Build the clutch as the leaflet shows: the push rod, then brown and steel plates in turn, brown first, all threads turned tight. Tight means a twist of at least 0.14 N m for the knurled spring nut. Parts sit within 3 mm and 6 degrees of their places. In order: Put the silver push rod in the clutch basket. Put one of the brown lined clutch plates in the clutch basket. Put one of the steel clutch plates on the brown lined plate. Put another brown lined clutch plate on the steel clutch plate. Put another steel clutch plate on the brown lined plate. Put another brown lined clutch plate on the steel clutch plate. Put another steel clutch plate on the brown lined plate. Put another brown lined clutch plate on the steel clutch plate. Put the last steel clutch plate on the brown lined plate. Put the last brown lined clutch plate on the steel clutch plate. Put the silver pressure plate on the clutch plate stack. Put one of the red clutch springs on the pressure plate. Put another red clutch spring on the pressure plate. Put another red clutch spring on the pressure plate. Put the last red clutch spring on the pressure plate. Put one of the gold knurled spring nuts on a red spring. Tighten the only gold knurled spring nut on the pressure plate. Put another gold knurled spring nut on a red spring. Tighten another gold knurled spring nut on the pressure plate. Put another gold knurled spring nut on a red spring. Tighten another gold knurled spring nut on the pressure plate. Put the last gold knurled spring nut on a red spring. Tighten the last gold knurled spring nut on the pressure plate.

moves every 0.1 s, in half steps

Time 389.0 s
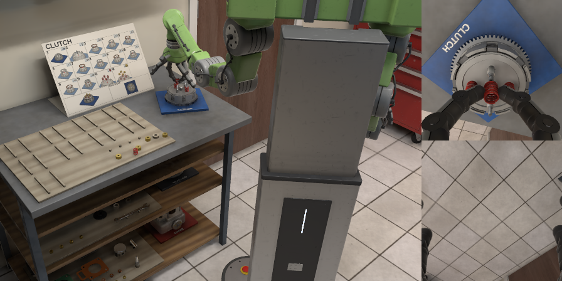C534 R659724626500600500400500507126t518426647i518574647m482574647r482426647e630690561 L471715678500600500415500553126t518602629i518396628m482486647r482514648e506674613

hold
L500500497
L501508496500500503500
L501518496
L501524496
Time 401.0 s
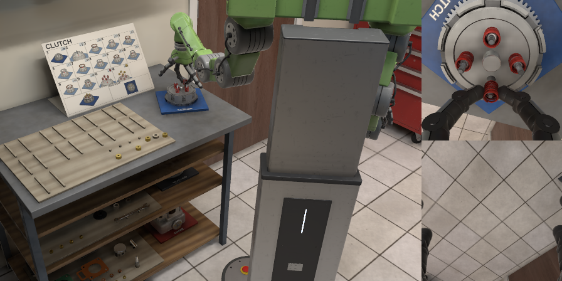C534 R659724626500600500400500507126t518426647i518574647m482574647r482426647e630690561 L478722690501600499416501554126t518602629i518396628m482486648r482514648e508674621

L501516498
hold
L502502497
hold
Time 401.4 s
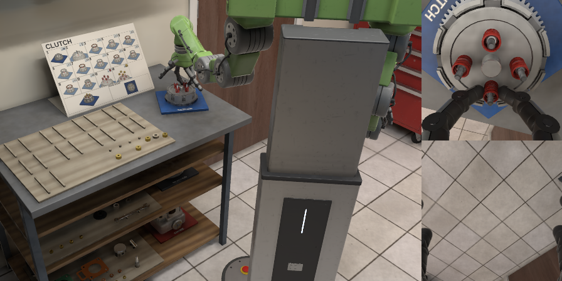C534 R659724626500600500400500507126t518426647i518574647m482574647r482426647e630690561 L478725690501600500416501554126t518602629i518396628m482486648r482514648e508675621

hold
hold
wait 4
Lm500493500r500507500
Lm500494499r500506499
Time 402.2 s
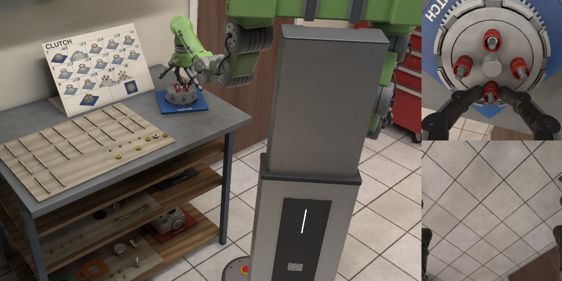C534 R659724626500600500400500507126t518426647i518574647m482574647r482426647e630690561 L478725690501600500416501554126t518602629i518396628m482485648r482514648e508675621

Lm500494499r500506499
Lm500493499r500507499
Lm500493500r500508500
hold
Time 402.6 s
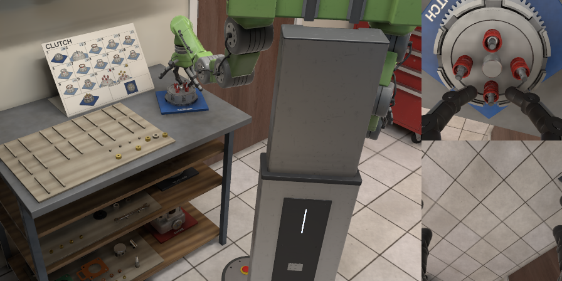C534 R659724626500600500400500507126t518426647i518574647m482574647r482426647e630690561 L478725690501600500416501554126t518602629i518396628m482477647r482522646e508675621

hold
hold
hold
L501478496
L499460494502500501500t500499501
